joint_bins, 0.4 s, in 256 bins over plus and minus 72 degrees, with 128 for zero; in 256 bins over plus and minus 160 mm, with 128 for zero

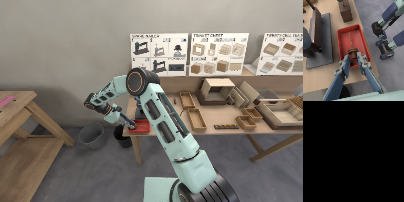R joints -27 61 38 79 -52 91 -13, 412 278 852, 2 -62 -78, -100 -4 1, 24. Torso joints 333. Base. Camera 2 136 1473, 72 1 -70, 2 -100 0

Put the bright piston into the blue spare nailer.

128 126 128 128 129 130 127 44 128 128 128 128
